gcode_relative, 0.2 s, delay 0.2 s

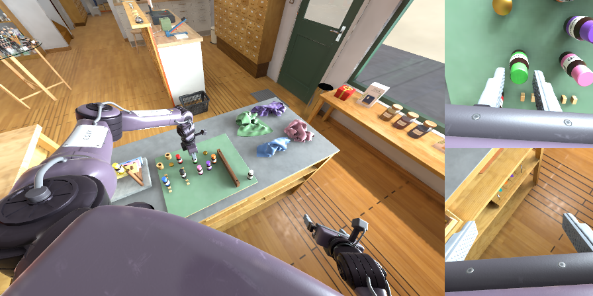R 370 -260 193, 64 0 -77, 1 -100 0, 110. L 498 388 92, 0 0 -100, -65 -76 0, 36. Base. Camera 122 32 792, 55 25 -79, 41 -91 0

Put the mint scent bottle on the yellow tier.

T2 G91 G1 X-0.2 Y0.2 Z-1.0 A0.0 B0.0 C0.0 S0.0
